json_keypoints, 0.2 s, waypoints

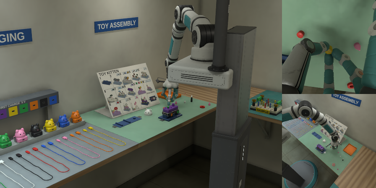R 433 -450 51, 0 0 -100, -80 -60 0, 9, tips 0 -12 146, 102 -33 138, 8 10 147, -8 10 147, -102 -33 138. Base. Camera -467 1634 811, 45 -84 -30, -88 -47 0
{"arm": {"points": [432.5, -450.4, 170.7, 444.6, -441.3, 50.8, 421.1, -458.8, 50.6], "thumb": [0.0, -12.4, 146.2], "index": [101.9, -33.3, 138.5], "middle": [7.6, 10.2, 146.7], "ring": [-7.6, 10.2, 147.0], "little": [-102.4, -33.5, 137.6]}, "base": [0.0, 0.0, 0.000]}

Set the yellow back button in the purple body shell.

{"arm": {"points": [421.8, -415.2, 211.2, 430.1, -408.7, 91.2, 414.1, -420.6, 91.1], "thumb": [0.0, -3.4, 141.5], "index": [98.2, -31.9, 140.5], "middle": [3.4, 4.3, 143.0], "ring": [-2.2, 3.4, 142.4], "little": [-96.4, -31.4, 141.6]}, "base": [-0.1, 0.0, 0.000]}
